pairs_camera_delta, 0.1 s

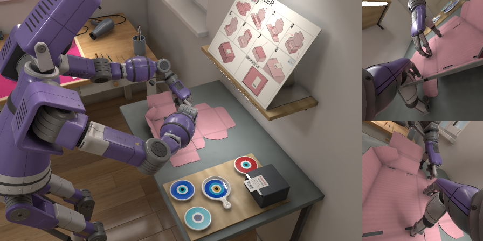R 27 47 1567, 2 73 68, 14 -68 72, 96, tips 15 -10 123, 21 103 125, 3 107 125, -12 103 122. L 15 -59 1701, 21 72 66, -69 -37 63, 36, tips 14 -11 111, 15 -81 112, 6 -43 75, -10 -40 66. Base. Camera 1891, 0 -75 -66

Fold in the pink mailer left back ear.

R: position x=-4 y=+16 z=+9 rotation rx=-1.4 ry=-0.4 rz=+1.0 grip=-11 thumb thumb_x=+8 thumb_y=+4 thumb_z=+1 index index_x=+0 index_y=-1 index_z=+0 middle middle_x=+0 middle_y=-9 middle_z=+2 ring ring_x=+0 ring_y=+0 ring_z=+0 | L: position x=+3 y=+6 z=-3 rotation rx=-0.3 ry=+0.0 rz=+0.1 grip=-1 thumb thumb_x=+1 thumb_y=-1 thumb_z=+0 middle middle_x=+0 middle_y=+0 middle_z=+0 ring ring_x=+0 ring_y=+0 ring_z=+0 | base forward=+0 left=+0 turn_left=+0.0
